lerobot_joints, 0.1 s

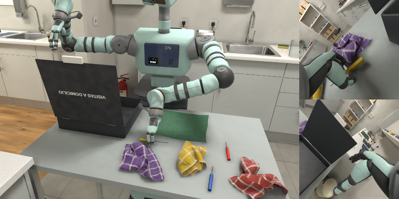R joints 15 85 46 115 -142 138 153, 349 -439 367, 0 0 -100, 100 0 0, 81, tips 13 -10 103, 18 89 104, 3 90 105. L joints 81 33 -89 99 64 -89 125, 509 26 4, 0 0 -100, -100 -6 0, 3, tips 14 -27 90, 16 -48 91, 6 -37 55. Torso joints 249. Base. Camera 1305 180 598, -88 -18 -43, -20 98 1
{"right_j1.pos": 14.9, "right_j2.pos": 84.5, "right_j3.pos": 45.9, "right_j4.pos": 115.3, "right_j5.pos": -142.2, "right_j6.pos": 137.8, "right_j7.pos": 152.8, "right_grip.pos": 100, "right_thumb_x.pos": 12.6, "right_thumb_y.pos": -10.3, "right_thumb_z.pos": 103.3, "right_index_x.pos": 17.8, "right_index_y.pos": 89.0, "right_index_z.pos": 104.3, "right_middle_x.pos": 3.4, "right_middle_y.pos": 89.6, "right_middle_z.pos": 105.3, "left_j1.pos": 80.8, "left_j2.pos": 33.1, "left_j3.pos": -88.6, "left_j4.pos": 98.7, "left_j5.pos": 63.6, "left_j6.pos": -88.5, "left_j7.pos": 125.3, "left_grip.pos": 4, "left_thumb_x.pos": 14.4, "left_thumb_y.pos": -26.9, "left_thumb_z.pos": 90.2, "left_index_x.pos": 15.7, "left_index_y.pos": -47.9, "left_index_z.pos": 91.2, "left_middle_x.pos": 5.7, "left_middle_y.pos": -37.2, "left_middle_z.pos": 54.7, "t1.pos": 249.4, "forward.pos": 0.0, "left.pos": 0.0, "turn_left.pos": 0.0}

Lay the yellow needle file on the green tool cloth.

{"right_j1.pos": 15.0, "right_j2.pos": 84.6, "right_j3.pos": 46.0, "right_j4.pos": 115.3, "right_j5.pos": -142.1, "right_j6.pos": 137.9, "right_j7.pos": 152.7, "right_grip.pos": 100, "right_thumb_x.pos": 12.6, "right_thumb_y.pos": -10.3, "right_thumb_z.pos": 103.3, "right_index_x.pos": 17.8, "right_index_y.pos": 89.0, "right_index_z.pos": 104.3, "right_middle_x.pos": 3.4, "right_middle_y.pos": 89.6, "right_middle_z.pos": 105.3, "left_j1.pos": 82.3, "left_j2.pos": 33.7, "left_j3.pos": -88.8, "left_j4.pos": 99.5, "left_j5.pos": 65.1, "left_j6.pos": -88.8, "left_j7.pos": 125.6, "left_grip.pos": 0, "left_thumb_x.pos": 14.7, "left_thumb_y.pos": -30.1, "left_thumb_z.pos": 88.8, "left_index_x.pos": 16.0, "left_index_y.pos": -44.3, "left_index_z.pos": 89.9, "left_middle_x.pos": 5.7, "left_middle_y.pos": -37.6, "left_middle_z.pos": 54.0, "t1.pos": 248.9, "forward.pos": 0.0, "left.pos": 0.0, "turn_left.pos": 0.0}
